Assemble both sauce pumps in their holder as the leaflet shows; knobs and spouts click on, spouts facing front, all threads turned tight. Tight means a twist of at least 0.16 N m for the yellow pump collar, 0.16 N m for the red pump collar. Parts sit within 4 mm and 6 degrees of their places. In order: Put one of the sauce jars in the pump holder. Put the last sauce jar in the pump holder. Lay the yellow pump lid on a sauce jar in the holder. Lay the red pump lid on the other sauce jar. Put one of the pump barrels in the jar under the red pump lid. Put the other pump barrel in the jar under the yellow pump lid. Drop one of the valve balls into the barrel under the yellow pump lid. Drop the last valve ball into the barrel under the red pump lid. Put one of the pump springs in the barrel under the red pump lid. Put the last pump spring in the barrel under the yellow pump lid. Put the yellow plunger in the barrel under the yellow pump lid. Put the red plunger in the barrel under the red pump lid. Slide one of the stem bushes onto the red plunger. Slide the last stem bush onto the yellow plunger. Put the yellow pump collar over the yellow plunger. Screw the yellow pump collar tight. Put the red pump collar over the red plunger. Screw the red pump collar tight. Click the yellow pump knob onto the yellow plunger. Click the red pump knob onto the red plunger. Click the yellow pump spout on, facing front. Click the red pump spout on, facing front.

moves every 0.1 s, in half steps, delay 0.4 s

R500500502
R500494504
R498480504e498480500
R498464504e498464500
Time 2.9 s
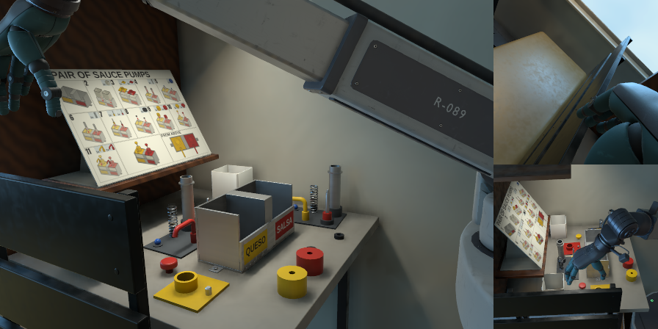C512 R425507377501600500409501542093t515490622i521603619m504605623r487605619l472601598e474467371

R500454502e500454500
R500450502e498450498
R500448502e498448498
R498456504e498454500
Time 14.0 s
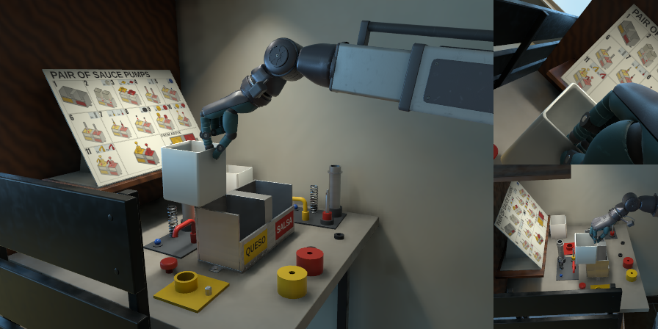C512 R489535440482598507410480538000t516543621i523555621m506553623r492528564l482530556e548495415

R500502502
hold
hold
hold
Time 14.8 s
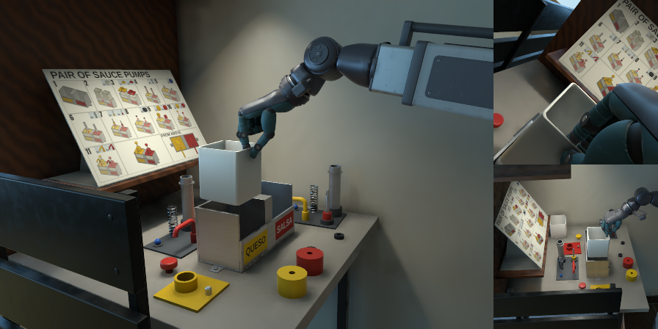C512 R501536441482598507410481538000t516543621i523555621m506553623r492528564l482530556e556496414

R498510502
R498510504
R498508502500502500500
R500508502
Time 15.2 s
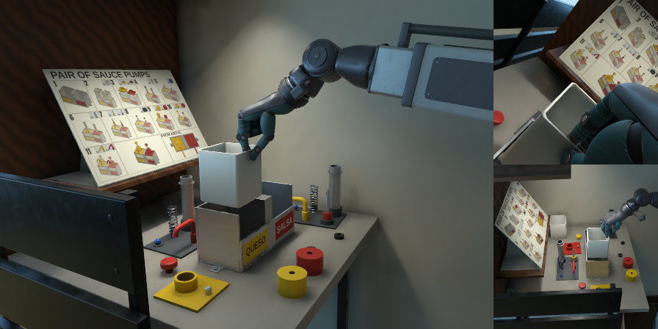C512 R501537441484598507410482539000t516543621i523555621m506553623r492529564l483530556e555497414

R500510500
R498510500
R498508502
hold
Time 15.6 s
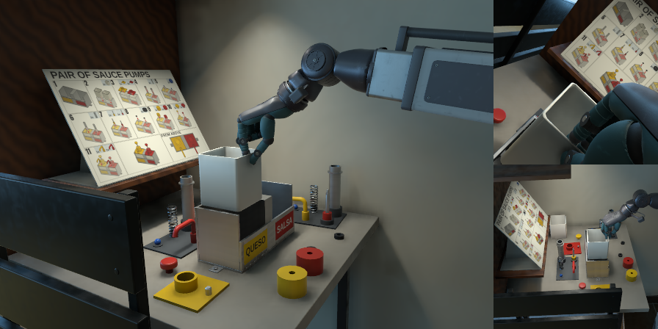C512 R501540441484599506410483540000t516543621i523555621m506553623r492529564l483530556e555499415

hold
hold
R500514500
R500532500
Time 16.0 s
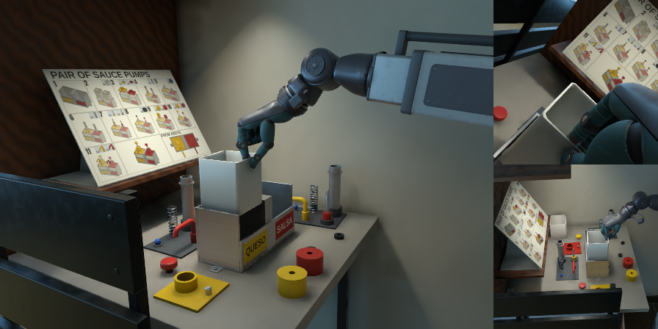C512 R501541441484599506410483540000t516543621i523555621m506553623r492529564l483530556e555500415

R498548500
R498562500t507545462i495473486m497472479
R500568502
R500568502
R500566500
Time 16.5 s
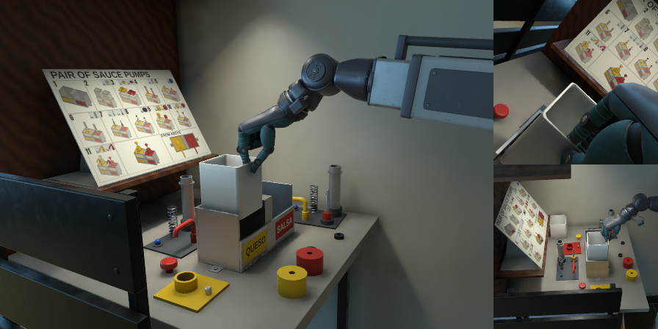C512 R501546441484599506410483540000t516543621i523555621m506553623r492529564l483530556e555505415

R500560500
R500542500
R500524502
R500512502
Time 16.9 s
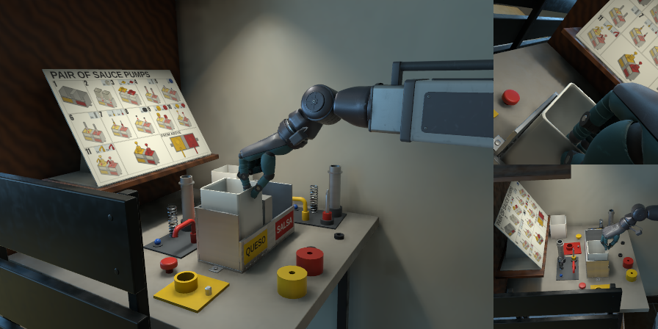C512 R501561441484599506410483540000t515543621i523555621m506553622r492529564l483530556e555517415

hold
R498500500
hold
Rt504537474i496479490m498478485
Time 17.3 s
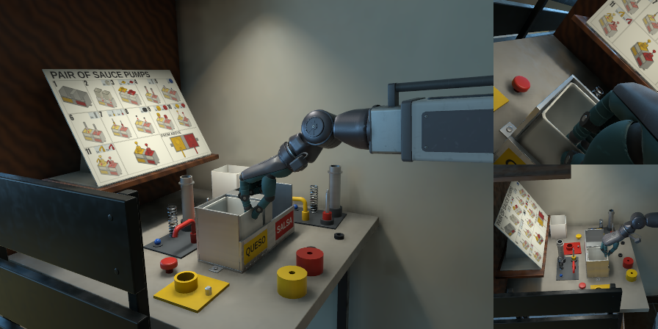C512 R501570441484599506410483540000t515543621i523555621m506553622r492529564l483530556e555523415

Rt501514494i499493498m499492496
Rt500499500i500501500m500501500r500500499
R500500502500502500500r500500499
Rt500500499r499500500
R498500500500502500500t500500499i500501500m500500499r499500500
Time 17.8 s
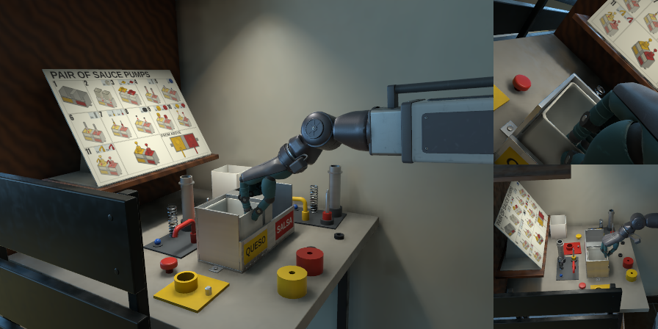C512 R501570441484599506410483540000t515543621i523556621m506553623r492529564l483530556e555523415

R498498500t500498499i500502500m500503499r500501500
R498484500t500493500i500507501m500507500r500500503l500500503
R500466502500498500500t499489500i500510501m500510500r500499506l500501509
R500440504500496500500i500509501r499501510l500500506
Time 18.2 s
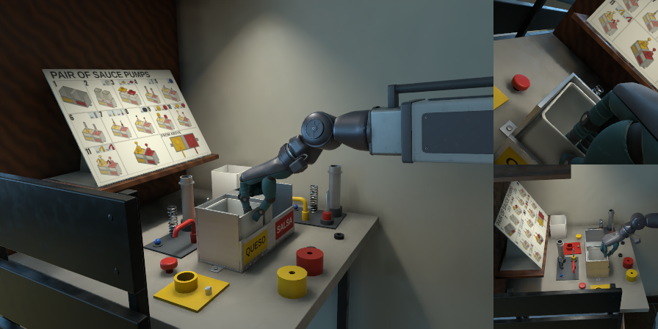C512 R501570441484599507410483541001t516540622i523557622m506555623r492529564l482530556e555523414

R499418508i500505500l501500506
R497406526i500501500r499502505l500501506
R496408553502500498500t500500501i500499500r500501504l500502507
R497436583504502498500i500498500r500501503l500502504
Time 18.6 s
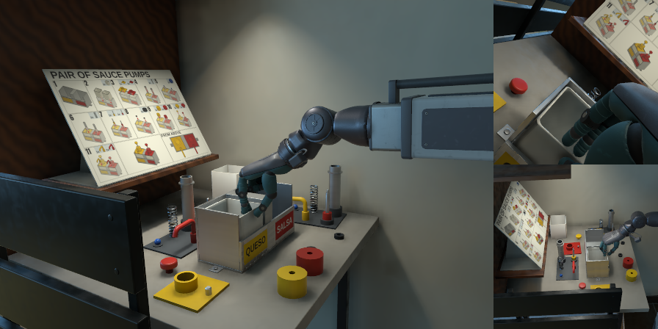C512 R501564441484599507410483541017t515532621i523565623m506563623r492529569l482531562e555516415

R495472605506502497500l500501502
R494500617506502497500l500500502
R493516619506502497500
R494524617506502497500
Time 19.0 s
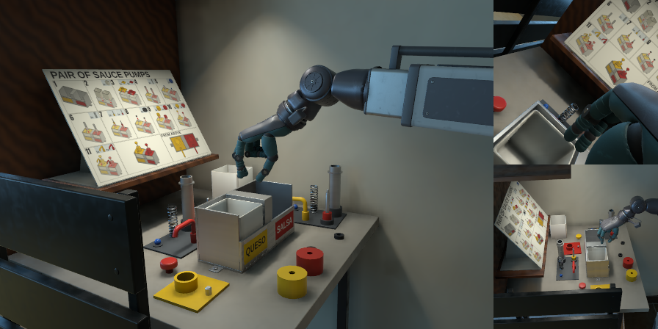C512 R501544449485599508410483540023t515529622i523568623m506566622r491531577l482532569e553501424

R494524617508504497500
R494524617508504497500
R494526615508502497500
R494524617506502497500
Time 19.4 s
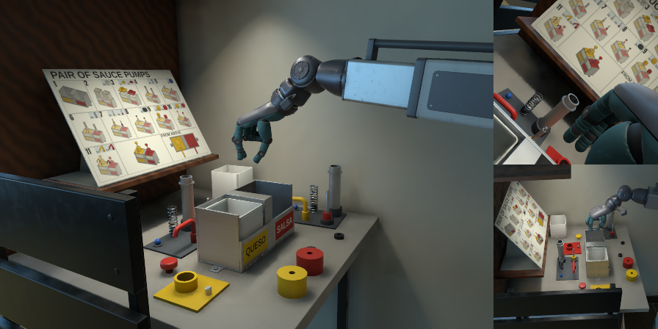C512 R500544471487599511410484540022t515529622i523566623m506566622r491531578l482532570e550501440

R494524615506502497500
R494526617508502497500
R494524615508502497500
R493522607506502497500
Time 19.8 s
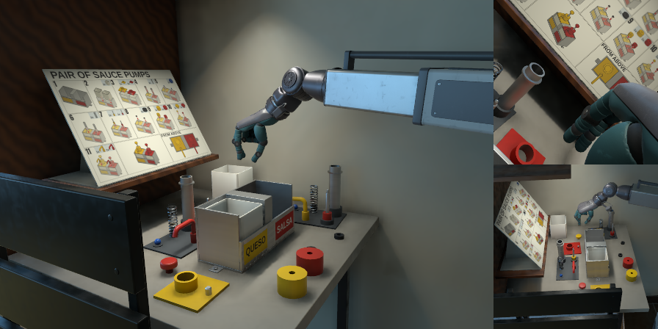C512 R499550500490598516410484541022t515529622i523566623m506566622r491531578l482532570e546506467

R494522597506504497500
R495526565
R497526530504500500500
R499516508
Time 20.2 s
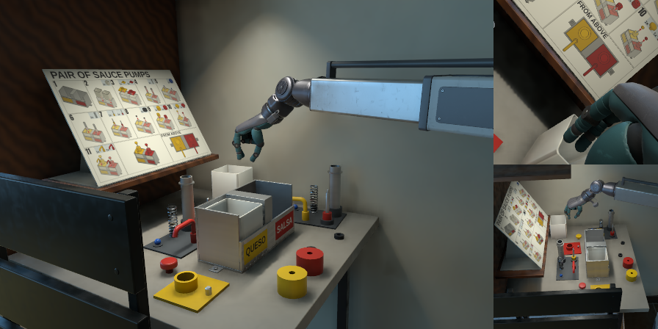C512 R499555526492598520410484541022t515529622i523566623m506566622r491531578l482532570e543510490

hold
hold
hold
hold
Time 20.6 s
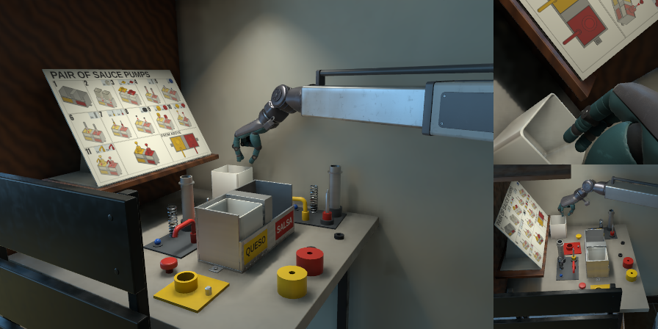C512 R498560538493597522411484542022t515529622i523566623m506566622r491531578l482532570e541514497

hold
hold
R498500498
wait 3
R498520500
